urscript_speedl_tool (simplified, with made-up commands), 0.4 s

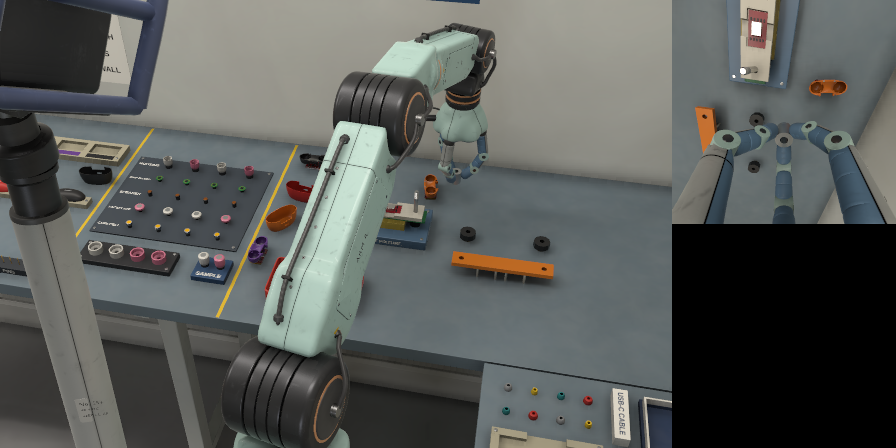R 202 885 1181, 0 100 0, 57 0 82, 16, tips 0 -16 146, 13 8 146, -14 8 146. Base. Camera 1002, -1 65 76, 100 2 0

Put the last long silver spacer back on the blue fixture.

speedl(in_tool([0.088, -0.141, -0.054, 0.01, 0.00, -0.76]), a=5)
rq_move(254)
set_thumb([0.000, 0.003, -0.001])
set_index([-0.005, -0.001, -0.002])
set_middle([0.003, 0.000, 0.000])
set_base([0.000, 0.000, 0.000])
